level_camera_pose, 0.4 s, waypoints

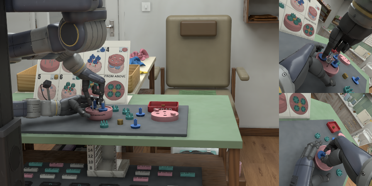R -176 410 1724, 2 100 1, 91 -2 42, 9, tips 15 30 125, 15 64 125, 6 44 64, -10 42 57, -22 41 52. L -173 434 1706, 94 25 -23, -28 18 -94, 96, tips 15 21 118, 21 -115 119, 4 -115 120, -12 -116 116, -28 -111 97. Base. Camera 485, 0 22 98, 100 1 0
R456602681502600501591498542009t500500500i500500500m500500500r500500500l500500500 L457608677594525477472518406096t500500500i500500500m500500500r500500500l500500500 B500500500

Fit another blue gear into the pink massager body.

R456600681502600501591498542012t500497500i500501500m500500505r500499506l500499505 L457608676594526477472518406096l500499499
